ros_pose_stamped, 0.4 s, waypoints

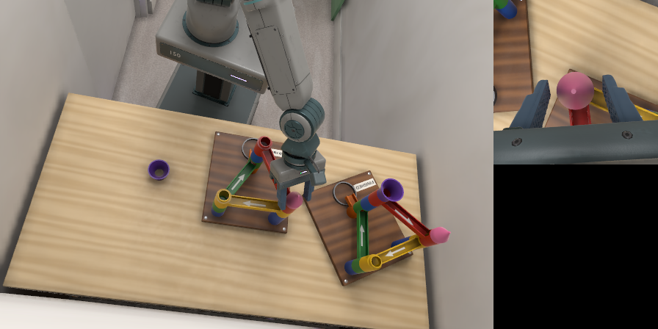R 513 365 973, 38 31 -87, 63 -77 0, 56. Base. Camera 818 200 1769, -40 4 -92, -30 94 17
pose: {position: {x: 0.5131, y: 0.3650, z: 0.9732}, orientation: {x: -0.912, y: -0.325, z: -0.236, w: 0.084}}
gripper: {position: 0.0559}
base: {forward: 0.0000, left: 0.0000, turn_left: 0.000}

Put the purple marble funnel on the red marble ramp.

pose: {position: {x: 0.5131, y: 0.3560, z: 1.0069}, orientation: {x: -0.913, y: -0.321, z: -0.236, w: 0.082}}
gripper: {position: 0.0695}
